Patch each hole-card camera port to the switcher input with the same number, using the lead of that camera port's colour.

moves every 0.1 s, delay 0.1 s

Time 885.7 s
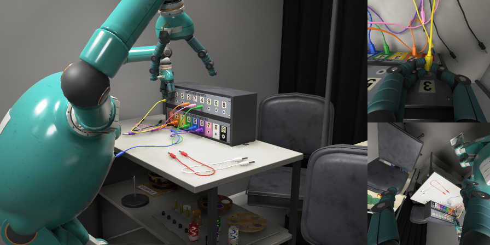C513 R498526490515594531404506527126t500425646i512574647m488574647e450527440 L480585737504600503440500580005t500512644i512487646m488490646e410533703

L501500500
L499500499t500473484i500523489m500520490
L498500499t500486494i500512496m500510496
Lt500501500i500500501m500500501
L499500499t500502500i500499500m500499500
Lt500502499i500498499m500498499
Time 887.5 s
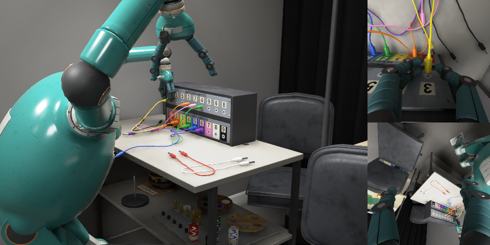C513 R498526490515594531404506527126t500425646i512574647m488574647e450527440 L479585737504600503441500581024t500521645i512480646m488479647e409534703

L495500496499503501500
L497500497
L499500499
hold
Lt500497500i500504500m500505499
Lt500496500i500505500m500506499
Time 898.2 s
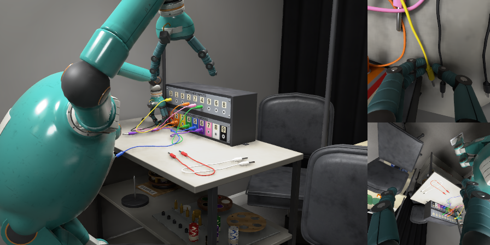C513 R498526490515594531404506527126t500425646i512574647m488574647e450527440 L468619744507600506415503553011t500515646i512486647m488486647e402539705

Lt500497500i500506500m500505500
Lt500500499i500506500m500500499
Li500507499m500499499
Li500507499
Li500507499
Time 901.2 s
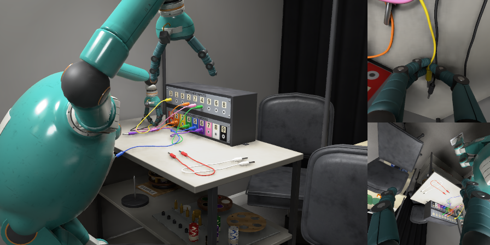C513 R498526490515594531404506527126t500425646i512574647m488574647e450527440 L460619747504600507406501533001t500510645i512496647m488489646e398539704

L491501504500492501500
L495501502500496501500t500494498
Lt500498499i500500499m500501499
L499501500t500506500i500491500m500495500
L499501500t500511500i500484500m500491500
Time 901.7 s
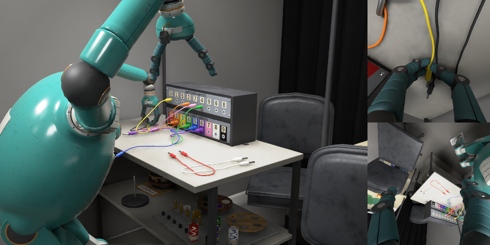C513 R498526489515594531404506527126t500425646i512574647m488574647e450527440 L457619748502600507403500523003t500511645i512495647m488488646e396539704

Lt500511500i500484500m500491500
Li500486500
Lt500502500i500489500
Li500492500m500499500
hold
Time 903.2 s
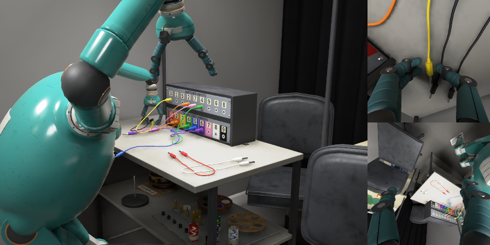C513 R498526490515594531404506527126t500425646i512574647m488574647e450527440 L459619753501600507400500506027t500522645i512478647m488479646e402540705

hold
Li500502500
L499501501
Lt500496500i500505500m500504500
L499502501i500506500
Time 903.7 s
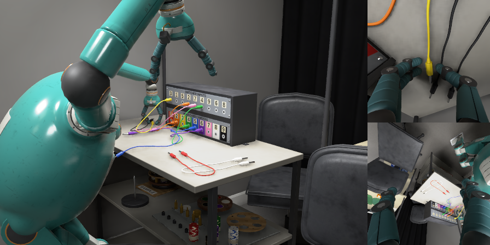C513 R498526490515594531404506527126t500425646i512574647m488574647e450527440 L459619753501600507400500506026t500522645i512479647m488479646e402540705

Lt500496500m500504500
Lt500496500i500505500m500504500
Lt500496500i500505500m500504500
Lt500496500i500505500m500504500
Lt500496500i500505500m500504500
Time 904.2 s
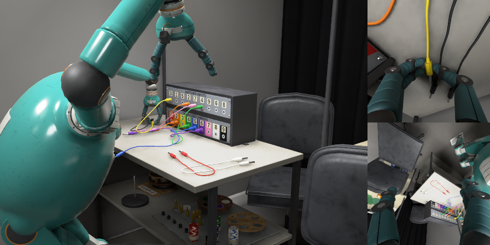C513 R498526489515594531404506527126t500425646i512574647m488574647e450527440 L459619753501600507400500506014t500516645i512485647m488484646e402540705

Lt500501500i500501500m500504500
Lm500504500
Lt500498499i500502499m500500499
Lt500486494i500511496m500507497
Lt500475488i500519492m500516493
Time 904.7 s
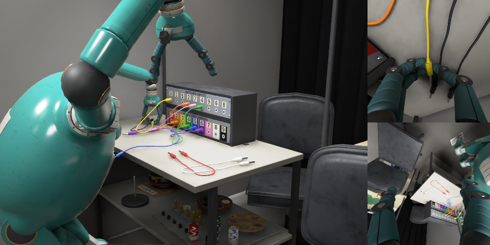C513 R498526489515594531404506527126t500425646i512574647m488574647e450527440 L459620753501600507400500506010t500515645i512486647m488488646e402540705

Lt500469482i500525488m500523489
Lt500472483m500523488
L500501500
hold
Lt500473484
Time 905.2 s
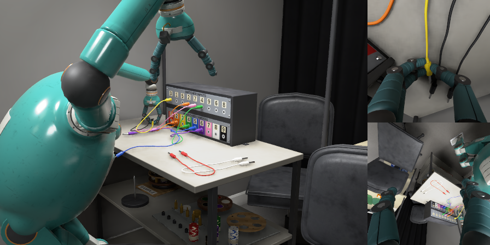C513 R498526489515594531404506527126t500425646i512574647m488574647e450527440 L459620753500600507400500506005t500511644i512487646m488489646e402540705

L500500500
L497497498500502500500
L494493495500505500500t500475486i500523489m500522489
L490486490500509499500t500481490i500518492m500517492
L486480485500512499500t500482491
L483474481500516499500
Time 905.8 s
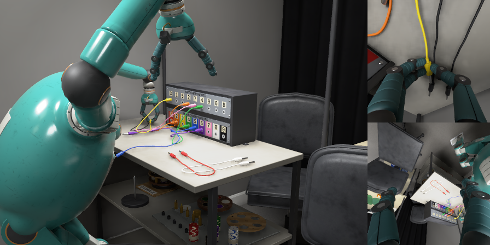C513 R498526490515594531404506527126t500425646i512574647m488574647e450527440 L456616751501600507401500514006t500511644i512487646m488489646e396539704

L483472477499518500500
L487472473499518500500t500479489i500519492m500518492e469503493
L493472470499518499500t500477487i500521490m500520490e474506494
L500474468499519499500t500474485i500523489m500522489
L506476466499519500500t500473484i500524488m500523488
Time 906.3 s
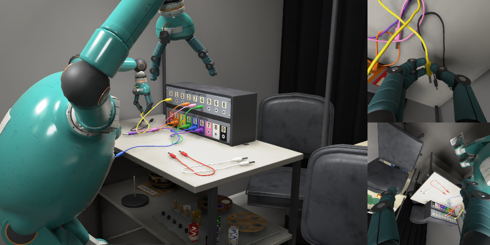C513 R498526490515594531404506527126t500425646i512574647m488574647e450527440 L449599736506600506412503548006t500511644i512488646m488489646e378539700

L513479465499518500500
L519481465499518499500t500478488i500520491m500519491
L526485466500519499500t500481490i500517492m500516492
L531490468500519499500
L536496472499518500500
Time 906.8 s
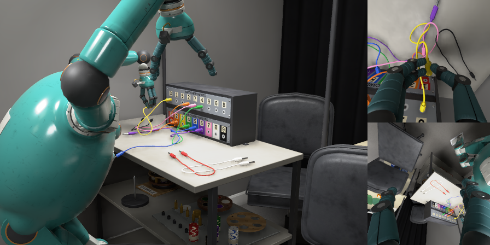C513 R498526490515594531404506527126t500425646i512574647m488574647e450527440 L458589717509600504435503576006t500511644i512488646m488489646e379538700

L538501477499517500500
L538509484499513499500
L535517492500507499500
L530526500
L525531505
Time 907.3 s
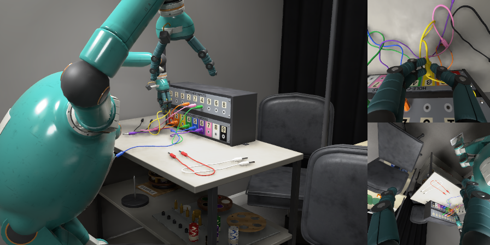C513 R498526490515594531404506527126t500425646i512574647m488574647e450527440 L478594708510600501454504589006t500511644i512488646m488489646e396535703

L518531507t500479489i500518492
L511529506m500516493
L506524504t500480489i500517492
L503520502t500478489i500518492
L502514501t500476486i500521490m500518491
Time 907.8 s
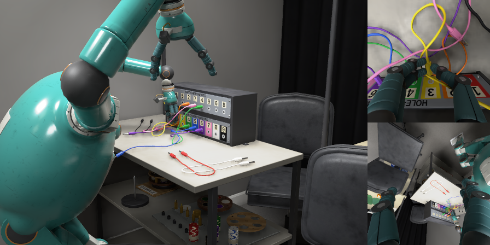C513 R498526490515594531404506527126t500425646i512574647m488574647e450527440 L485609711510599500454504589006t500512644i512488646m488490645e406536704

L502510499t500473484i500523489m500520490e504498499
L501506498500501500500t500471482i500524488m500520490
L501503497i500523488
hold
hold
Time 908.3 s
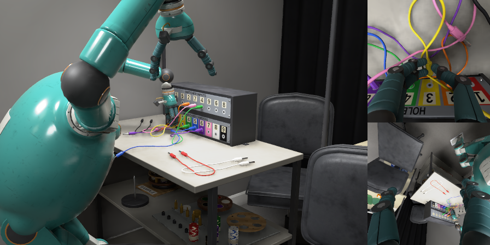C513 R498526490515594531404506527126t500425646i512574647m488574647e450527440 L485612711511599501454504589005t500513645i512489646m488492644e407536704

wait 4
L499499496499499501500
L496495495499496501500
L493489493498485502500
L489483490497473503500
L486477488496464503500
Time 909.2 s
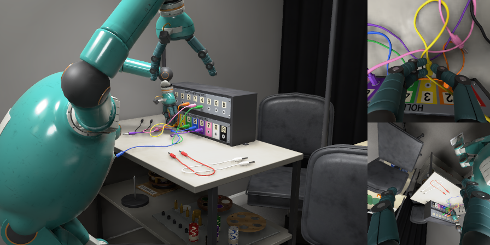C513 R498526490515594531404506527126t500425646i512574647m488574647e450527440 L483609709509600501440505580005t500512644i512489646m488491645e405536704

L485475485496458503500t500476487i500519491m500516492
L487476481496456504500t500478488i500517492m500515493
L490478478496456504500t500475486i500519490m500517492
L493482479496460503500t500472484i500522489m500519491
L494485480496467503500t500471483i500523488m500521490
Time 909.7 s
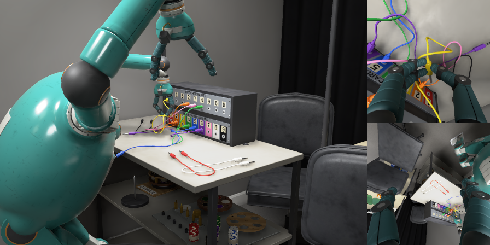C513 R498526490515594531404506527126t500425646i512574647m488574647e450527440 L476596699502600498401503514005t500512644i512489646m488491645e400535703

L496488484497478502500t500473484i500521489m500519490
L497491487499488501500t500479489i500517492m500515493
L498494490m500514494
L499496493499499500500
Lt500477487i500519491m500517492
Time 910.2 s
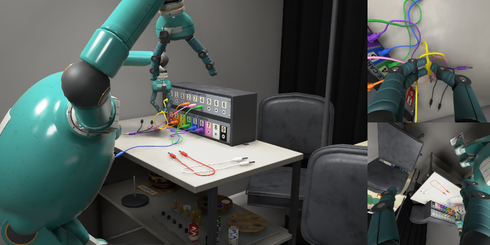C513 R498526490515594531404506527126t500425646i512574647m488574647e450527440 L474591692501600496401500485005t500512644i512488646m488490645e399534703

Lt500474485i500521489m500519490
Lt500471483i500524488m500521489
Lt500472483i500523488
L501499499501501500500t500475486i500520490m500518491
L502497499509501501500t500479489i500517492m500515493
L503494500516503502500t500483492i500514494m500512495
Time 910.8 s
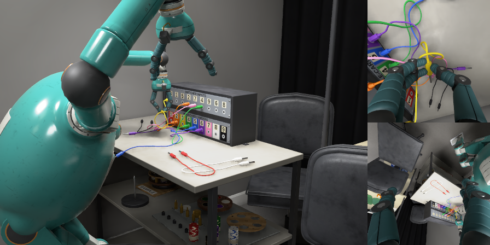C513 R498526490515594531404506527126t500425646i512574647m488574647e450527440 L474590692501600498401500484005t500511644i512488646m488490645e399534703

L504494502516512501500t500487494i500511495m500509496
L504495504514520499500t500490496i500508497m500506498
L503495506512524497500t500490496
L503496507511526497500i500509496
L504500509508529497500t500488495i500510496m500508497
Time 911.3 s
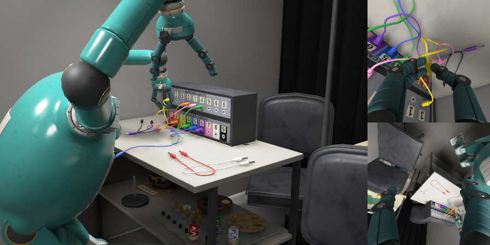C513 R498526490515594531404506527126t500425646i512574647m488574647e450527440 L476587695507597524401503516006t500512645i512488647m488490646e401533703

L505504511505532497500i500511496
L504506513503533497500t500486494m500509496
L505507514503535498500i500512495m500510496
L506512516504538497500t500485493i500513495m500511496
L508518518504539497500e482508499
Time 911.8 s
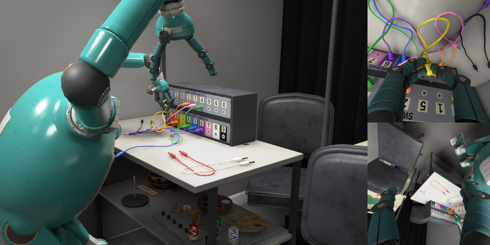C513 R498526490515594531404506527126t500425646i512574647m488574647e450527440 L479589700526594522425505566006t500512645i512488647m488490646e390535703

L508522517503525498500t500483492i500514494m500512495
L508523513501510500500i500515493
L507525510498502505500t500482491i500516493m500513494
L507524508495500509500t500481491m500514494
L506522506494500511500t500480490i500517493
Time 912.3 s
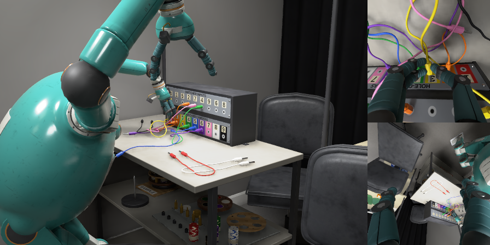C513 R498526490515594531404506527126t500425646i512574647m488574647e450527440 L484602708531594512454504589005t500512645i512488647m488490646e390537703

L505520505494500511500i500517492m500515493
L504516504494501512500t500479489i500518492m500516493
L503512503495501511500
L502509502497500507500
L502506501
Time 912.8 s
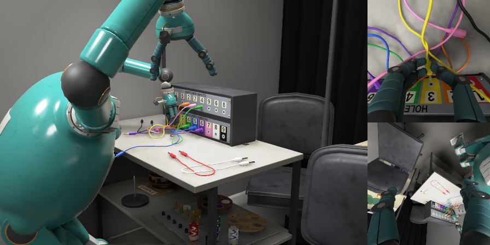C513 R498526490515594531404506527126t500425646i512574647m488574647e450527440 L486612710511599501455504589005t500511645i512488647m488490646e405536704

hold
L500501500
hold
hold
L501500501
L502500502501500499500
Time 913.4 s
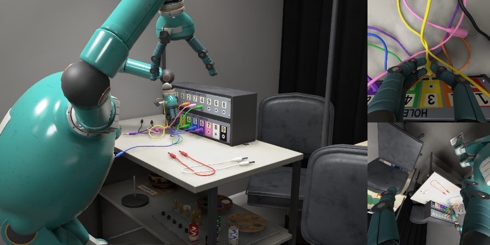C513 R498526490515594531404506527126t500425646i512574647m488574647e450527440 L486613711510599501454504589005t500511645i512488647m488490646e407536704

L503500502501501498500
L504500502
L504500503501501499500
L504500503
L504500503500500499500
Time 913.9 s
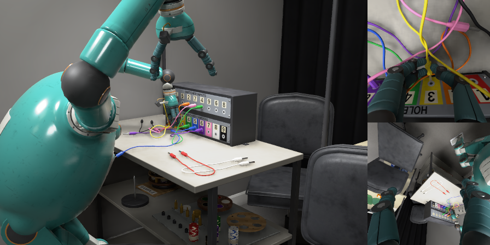C513 R498526490515594531404506527126t500425646i512574647m488574647e450527440 L488613712512599502456504590005t500511645i512488647m488490646e408536704

L504500503
L500500500500500500500t500476486i500520490m500518491
Lt500475486i500522490m500519491
Lt500476486i500521490
Lt500480489i500518492m500515493
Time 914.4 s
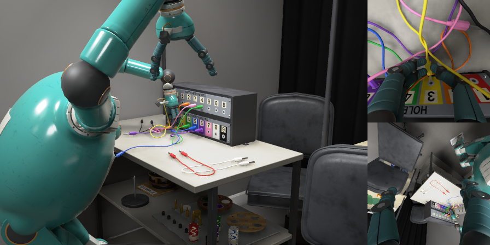C513 R498526490515594531404506527126t500425646i512574647m488574647e450527440 L488613712512599502456504590005t500511644i512488647m488490646e408536704

Lt500483492i500515494m500512495
Lt500487494i500512495m500509496
Lt500489495i500510496m500508497
L499499499t500488495i500511496
L498499498500500499500t500487494i500512495m500509496
L498499498501500499500t500486494m500510496
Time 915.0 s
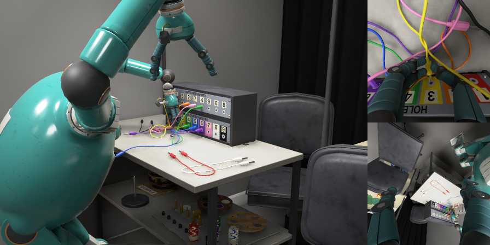C513 R498526490515594531404506527126t500425646i512574647m488574647e450527440 L488612712513599502456504590006t500512645i512488647m488490646e408536704

L498498498501499499500
L499498499t500485493i500514494m500511495
Lt500484492m500512495
hold
Lt500482491i500515493m500513494
hold
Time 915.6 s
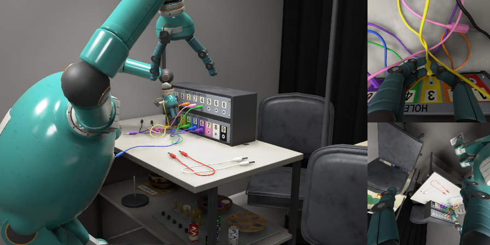C513 R498526490515594531404506527126t500425646i512574647m488574647e450527440 L487612711514599503455504589005t500511645i512488647m488490646e406536704

L502500501t500481491i500517493m500514494
L503500503t500483492i500515494m500513495
L504500503t500487494i500512495m500509496
L504500503t500491497i500509497m500506498
L504500503t500495498i500505498m500503499
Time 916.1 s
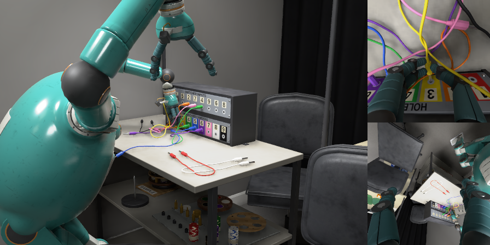C513 R498526490515594531404506527126t500425646i512574647m488574647e450527440 L488612712514599503455504589005t500511645i512488647m488490646e407536704

L504500503
L503500502
hold
hold
L503500503t500492497i500507497m500505498
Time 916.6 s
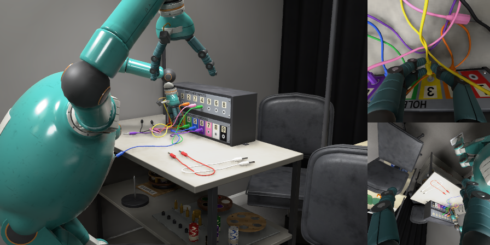C513 R498526490515594531404506527126t500425646i512574647m488574647e450527440 L490612713514599503455504589007t500512645i512487647m488489646e409536704

L507500505
L509501506t500491496i500509497m500506497
L510501507t500490496m500507498
L509500508i500510496m500508497
L510500508501500499500t500489495i500511496
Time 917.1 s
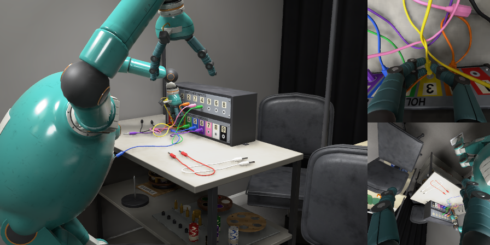C513 R498526489515594531404506527126t500425646i512574647m488574647e450527440 L492612715513599502455504589006t500511645i512487647m488489646e412537704

L512501508t500488495i500512496m500509497
L511500508t500488494i500513495m500510496
L510500507t500487494
Lt500486494i500514495m500511496
Lt500486493i500515494m500512495
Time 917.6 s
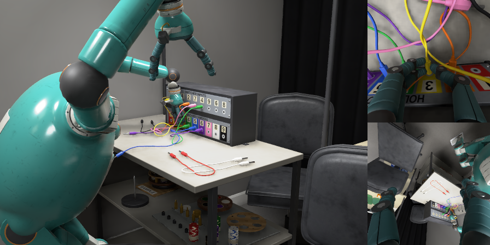C513 R497526489515594531404506527126t500425646i512574647m488574647e450527440 L494612716512599502455504589006t500511645i512486647m488489646e415537704

hold
Lt500484492i500516493m500513494
L512500508
L514500510t500483492i500518493m500514494
L514500510t500482491i500518492m500515494
hold
Lt500481490i500520491m500516493
hold
Lt500480489i500522491m500517492
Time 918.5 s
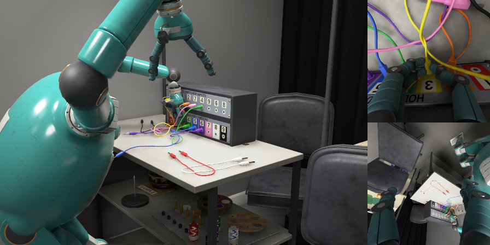C513 R497526489515594531404506527126t500425646i512574647m488574647e450527440 L494612717511599502456504590005t500510644i512485647m488489646e416537703

L515500510
Lt500479488i500523490m500519492
L515500511
Lt500477487i500524489m500520491
hold
Lt500476486i500525488m500521490
L514501509t500479488i500523490m500519491
L507500504t500483491i500520492m500516493
L500499500t500485493i500518493m500514494
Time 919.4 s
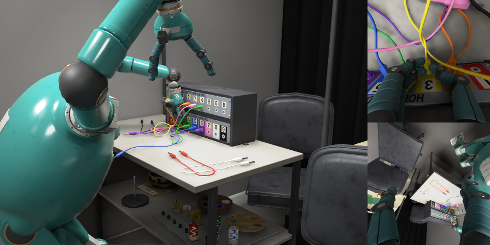C513 R497526489515594531404506527126t500425646i512574647m488574647e450527440 L494612717512599502456504590005t500509644i512485647m488489646e416537703

L500500499t500491495i500512495m500509496
Lt500503499i500502498m500498499
Lt500510501i500494500m500491501
Lt500511501i500492500m500490501
Lt500510501i500492500m500490501
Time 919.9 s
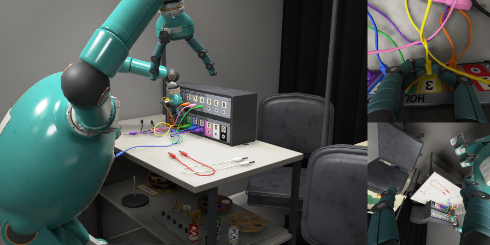C513 R498526490515594531404506527126t500425646i512574647m488574647e450527440 L494612716514599503455504589014t500516645i512484647m488485646e413537704

L500499500t500504501i500497500m500492501
Lm500494500
Lt500499500
hold
hold
L500501499499496501500m500499500
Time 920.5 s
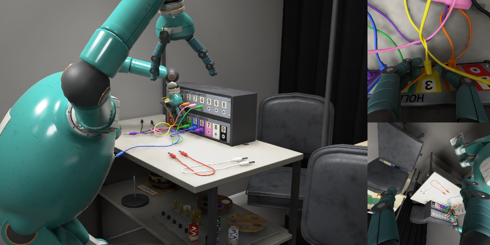C513 R498526490515594531404506527126t500425646i512574647m488574647e450527440 L494612717514599503455504589027t500522646i512479647m488477647e413537704

L499502498499492502500
L499503498499491502500m500501500
L500503498499493501500
L500502499499496501500m500502500
L500501500
